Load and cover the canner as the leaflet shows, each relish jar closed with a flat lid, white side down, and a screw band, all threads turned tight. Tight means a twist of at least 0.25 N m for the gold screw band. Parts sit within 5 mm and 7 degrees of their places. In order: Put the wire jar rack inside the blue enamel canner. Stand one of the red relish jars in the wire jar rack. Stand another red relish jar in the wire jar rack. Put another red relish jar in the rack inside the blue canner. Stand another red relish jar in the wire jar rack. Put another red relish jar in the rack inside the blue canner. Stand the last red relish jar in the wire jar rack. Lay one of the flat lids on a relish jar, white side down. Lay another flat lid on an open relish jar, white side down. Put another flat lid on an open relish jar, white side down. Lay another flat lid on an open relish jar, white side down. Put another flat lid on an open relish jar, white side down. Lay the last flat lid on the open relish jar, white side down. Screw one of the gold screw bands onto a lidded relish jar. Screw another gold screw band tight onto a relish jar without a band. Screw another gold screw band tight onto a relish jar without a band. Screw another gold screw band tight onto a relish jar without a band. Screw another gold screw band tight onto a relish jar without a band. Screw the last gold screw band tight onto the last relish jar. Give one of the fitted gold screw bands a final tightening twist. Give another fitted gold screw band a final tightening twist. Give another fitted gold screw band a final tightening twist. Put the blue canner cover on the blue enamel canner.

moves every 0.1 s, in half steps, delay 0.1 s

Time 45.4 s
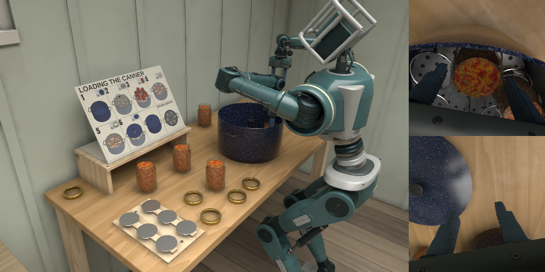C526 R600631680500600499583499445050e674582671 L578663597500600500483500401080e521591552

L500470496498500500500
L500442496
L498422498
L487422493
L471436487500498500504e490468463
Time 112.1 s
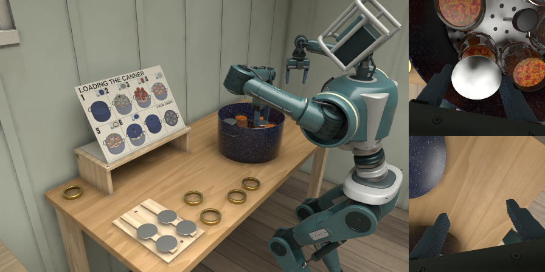C526 R622631674501600500600499503080e691592651 L562648578500600500564500577065e527579513

hold
L498498500
hold
L498500500
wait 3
L502514504
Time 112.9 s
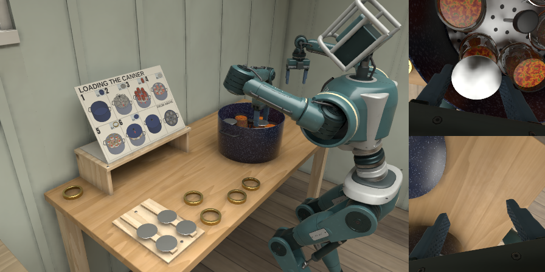C526 R622631674501600500600499503080e691592651 L561648578500600500564500577065e527579513

L501528506
L499536506
L500536502
L500530500
L500520500
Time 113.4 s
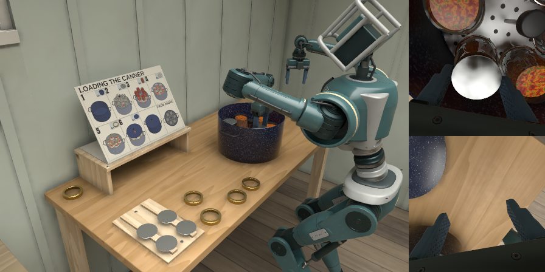C526 R622631674501600500600499503080e691592651 L561657579500600500564500577065e526583516

L500510500
hold
hold
L500500500500500500510
L500500500500500500509
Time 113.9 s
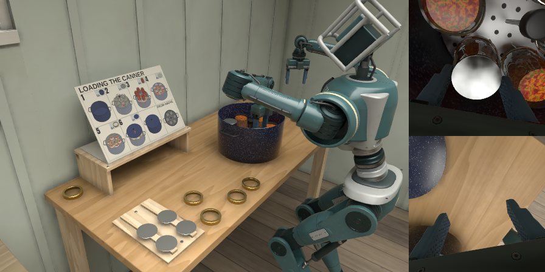C526 R622631674501600500600499503080e691592651 L562658579500600500564500577065e526584516

hold
hold
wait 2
L500480500
L500456500e507474493
L498434496e508464485
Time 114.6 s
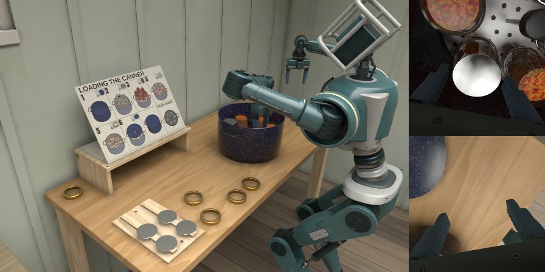C526 R622631674501600500600499503080e691592651 L562655579500600500564500577074e527581515

L493422489500500500505e506464477
L479434474
L462460456
L443480432
L428494414498498500500
